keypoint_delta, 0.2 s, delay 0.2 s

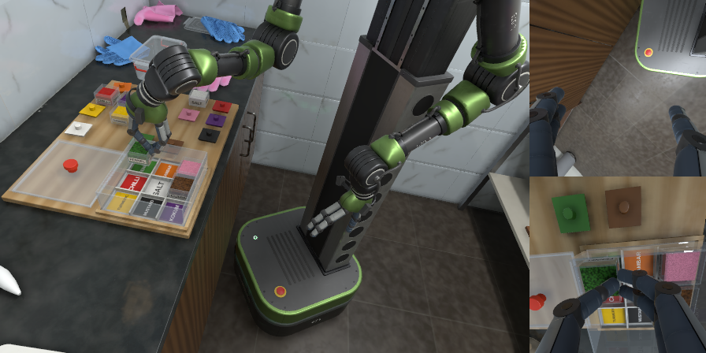R -211 579 644, -5 100 1, 99 5 -16, 0, tips 0 -6 145, 12 8 146, -12 8 146. L 278 750 564, -35 93 -15, 85 38 36, 126, tips 0 75 145, 12 -74 147, -12 -74 147. Base. Camera 1537, 9 71 70, 99 -12 0

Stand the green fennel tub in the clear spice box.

R499532501500500498500500498t500499500i500501500m500501500 L500500500 B500500500
